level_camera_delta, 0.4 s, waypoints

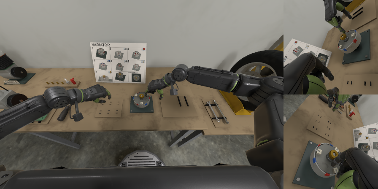R 70 471 357, 0 100 0, -97 0 23, 51, tips 15 0 124, 14 88 126, 6 43 74, -10 40 66, -21 39 60. L -202 442 315, 8 95 31, -80 24 -56, 8, tips 15 -31 124, 15 -63 125, 6 -44 74, -10 -40 66, -21 -39 60. Base. Head -1 51. Camera 1352, 0 78 62, 100 0 0

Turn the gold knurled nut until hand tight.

R486500479500500500503t500500501i501506499m500500500r500500500l500500500 L499500501498501500501t500500500i500499501m500500500r500500500l500500500 B500500500 E502499
